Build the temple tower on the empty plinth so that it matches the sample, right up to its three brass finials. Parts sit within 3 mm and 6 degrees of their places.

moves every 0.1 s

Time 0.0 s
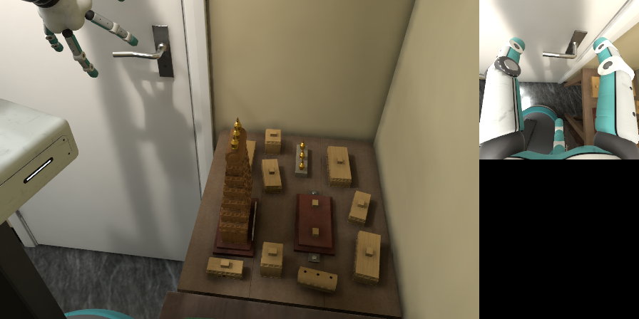C541 R424588454519576563557543430158t500410647i585472647m553573647r447573647l415472647e389474341

R500499499
B499504500
B496512500
B494520500
B494522500
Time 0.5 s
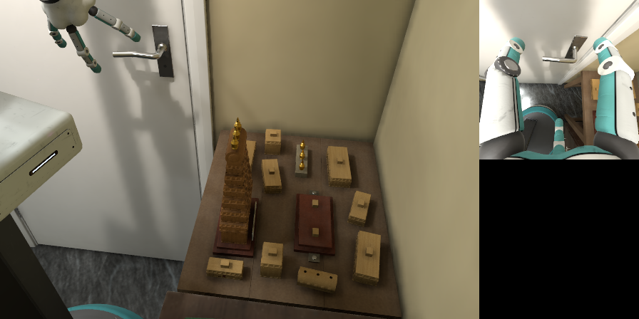C541 R425588460519576563557543430158t500410647i585472647m553573647r447573647l415472647e390474346

B496515500
hold
hold
hold
hold
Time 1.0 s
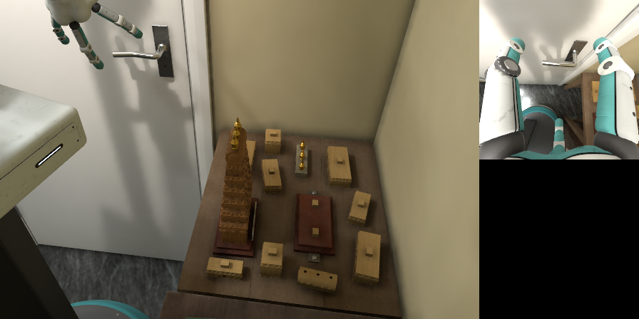C541 R425588461519575563557543430158t500410647i585472647m553573647r447573647l415472647e390474349

hold
hold
hold
hold
hold
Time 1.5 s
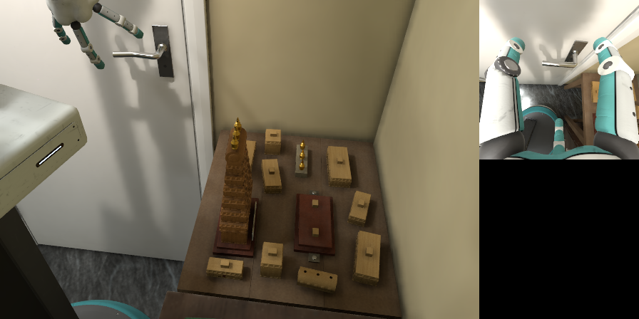C541 R426588462519576563557543430158t500410647i585472647m553573647r447573647l415472647e390474350

hold
Rt500503499i499500499m500499499r500499499l501500499
Rt500508502i490503503m492489504r508489504l513504504
Rt500509502i490503503m489485505r511485505l517506505
Rt500511503i489504503m489485505r511485505l517506505
Ri492503501m489485503r511485503l518506503
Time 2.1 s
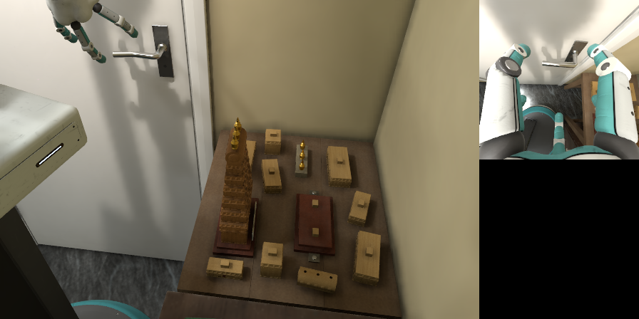C541 R426588462519576563557543430133t500421649i575476649m543558651r457558651l431478651e390474350

Rt500507501i494502501m489485502r511485502l518506502
Rt500506500i494502500m490486501r511485501l517505501
Rt500506500i494502500m492489500r511485500l513504500
Rt500507499m494492499r511485499l509503499
Rt500508499i495502500m496494499r511485498l507502499
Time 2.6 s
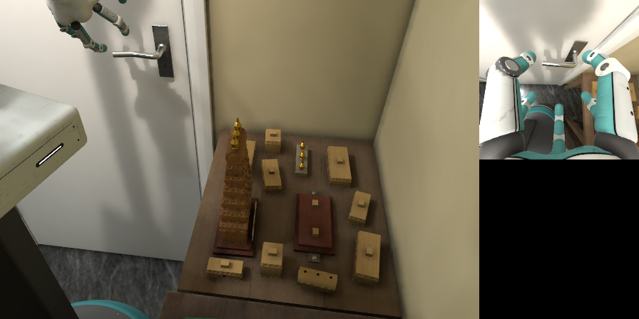C541 R426588462519576563557543430094t500432649i566478650m530541652r473537652l451484652e390474350

Rt500510498i495502499m496495498r511485497l506502498
Rt500510498i495502499m497496498r510486496l505502498
Rt500507498i495501499m497496498r510486495l505502498
Ri495501499m497496498r510486494l505502498
R500499498i495501499m497496498r510487493l505501498
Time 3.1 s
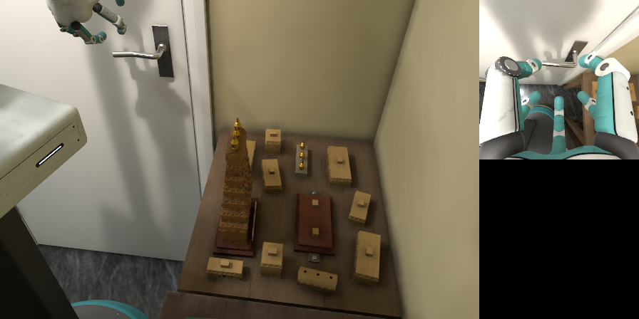C541 R426588462519576563557543430064t500443647i559481648m525535649r488516646l459487649e390474350

Ri495502498m497496497r509487492l504501497
R500498498r509488491l503501498
Rr509488490
Rr508489489
Rr508489489
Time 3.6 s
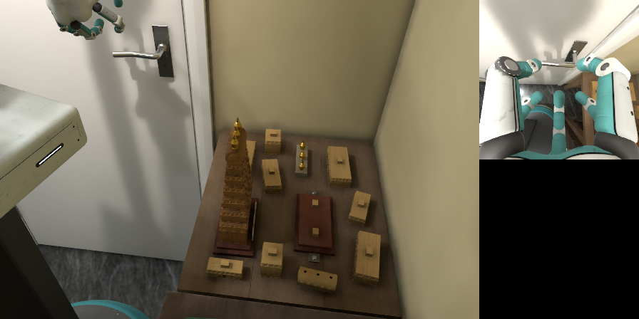C541 R426588462519576563557543430049t500443647i554482647m523531647r501499632l463488647e390474349

R500496498r507490488
R501490496r507491488
R506483489499501501500r506491487
R512478477497501502500r506492487
R520479464495503504500r505493486
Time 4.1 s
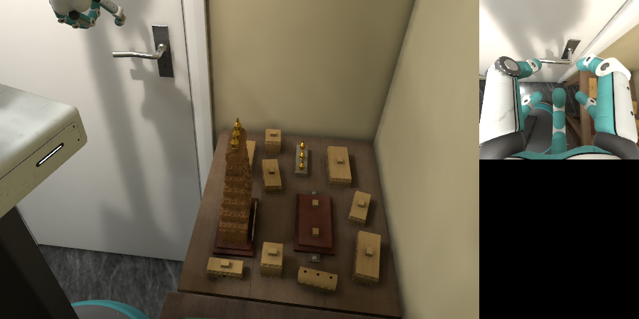C541 R429581456519578560555542428060t500443647i554482647m523531647r510486614l463488647e387474341

R527486452491505506500r504495489
R532494446487507509500r502497491
R534500445484509510500r501499493
R534506445482509510500r500500494
R534511444481509509500r500500495
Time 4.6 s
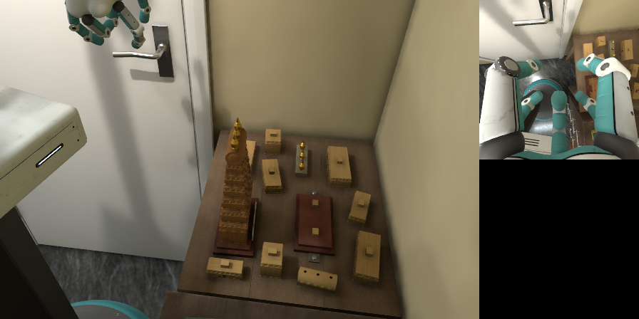C541 R446580427511592537539530413063t500443646i555482647m523531647r513482601l463488647e379475335

R534515444483508507500r500500495
R535517445486506505500r500501495
R534519445489503503500r499501495
R535522446492501502500r499501495
R535525447
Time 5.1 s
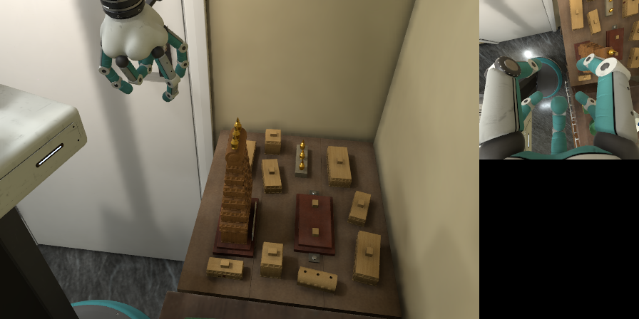C541 R464590399505598519531516406062t500443646i555482647m523531647r512483594l463488647e384474345

R536527449
R535528452500501499500
R534530455502501498500
R533530459503500497500
R531530464504500497500
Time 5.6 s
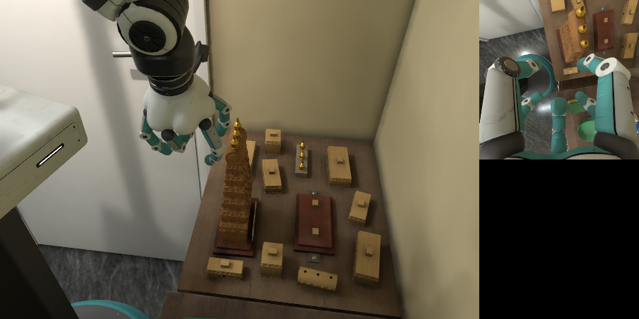C541 R482605376507597523531520407062t500443646i555482647m523531647r512483593l463488647e402474350

R529530468505500497500
R528531471506500497500
R529532474507500497500
R530535476507501496500
R531540479507501496500
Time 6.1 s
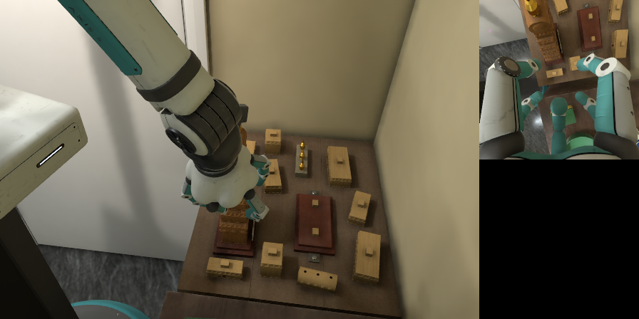C541 R499623363511593535532530410062t500443646i555482647m523531647r512483593l463488647e427482346

R533546483507500497500
R532550489506500497500
R528551496505500497500
R520544503
R511532506501501499500
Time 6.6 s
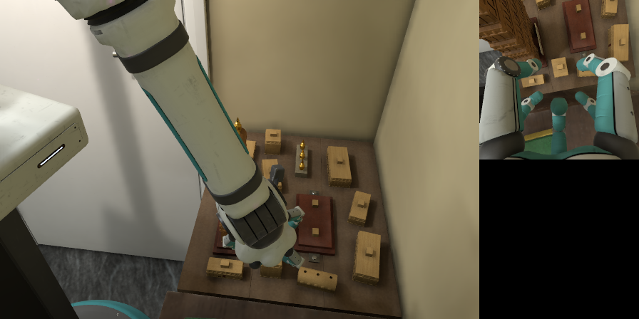C541 R514648361514589543533537413062t500443646i555482647m523531647r512483593l463488647e454501339

R504519506
R501509504500500499500
R500503502
hold
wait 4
R498499500
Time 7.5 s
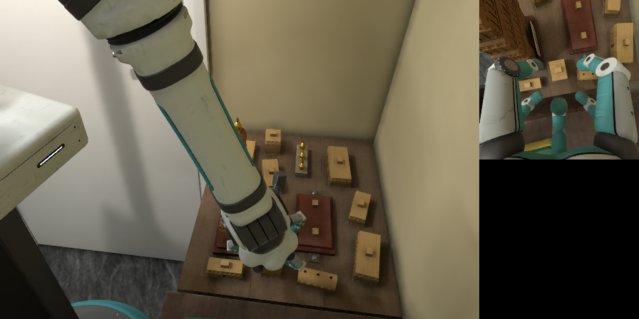C541 R514652362514589543533537413062t500443646i555482647m523531647r512483593l463488647e458506340

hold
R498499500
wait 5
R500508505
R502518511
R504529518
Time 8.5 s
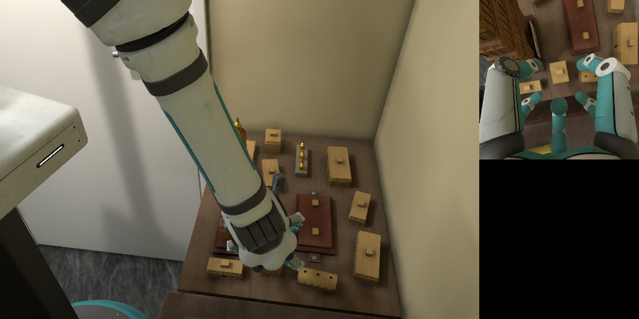C541 R515656365514589544533537413062t500443646i555482647m523531647r512483593l463488647e460509341

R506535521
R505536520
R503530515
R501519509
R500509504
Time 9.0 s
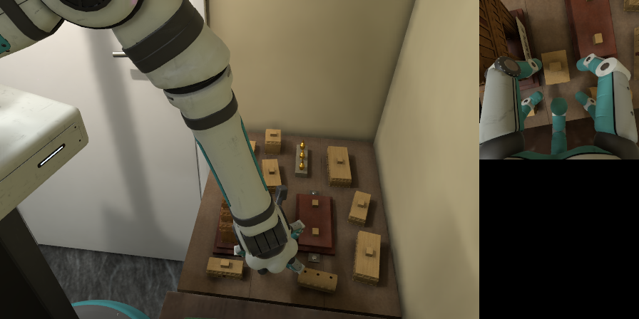C541 R518672374514589543533537413062t500443646i555482647m523531647r512483593l463488647e469522347

R500503501
hold
hold
hold
R498495500
R499491499
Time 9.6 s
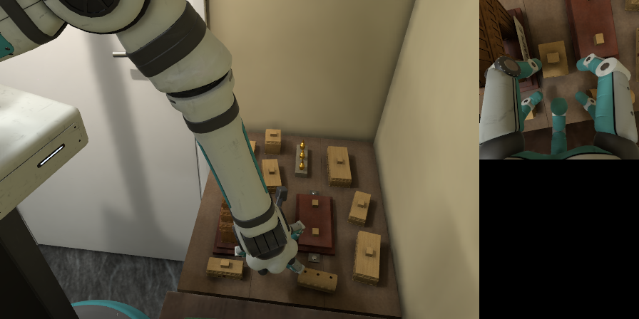C541 R518673374514589543533537413062t500443646i555482647m523531647r512483593l463488647e469523347

R501481498
R503473496500502500500
R507469494498508501500
R511470492496514502500
R511474494495516502500
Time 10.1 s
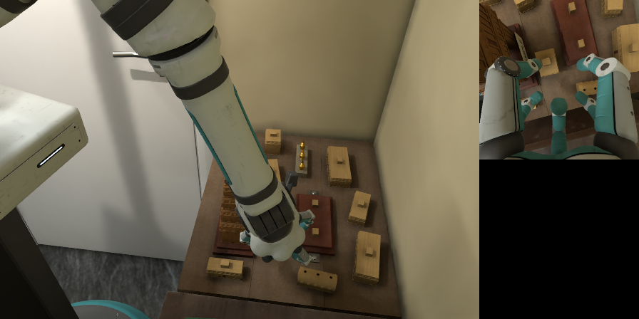C541 R521660372518590539523535409062t500443646i555482647m523531647r512483593l463488647e463513347

R508478496495516502500
R506482498496515502500
R505484499497513503500
R503487500497512503500
R503487501497511502500
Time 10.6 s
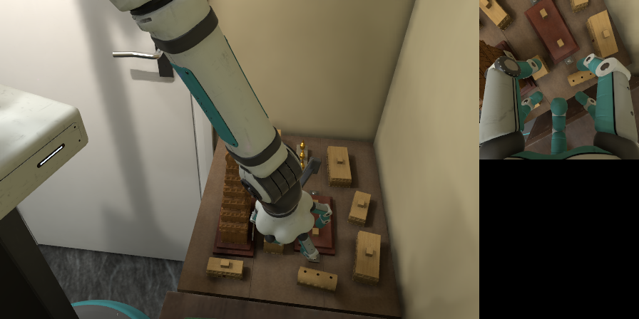C541 R526651370522594527496529404062t500443646i555482647m523531647r512483593l463488647e458505351

R501489502497510502500
R501489503498509502500
R501491504498509502500
R501491505498509502500
R500492506498509502500
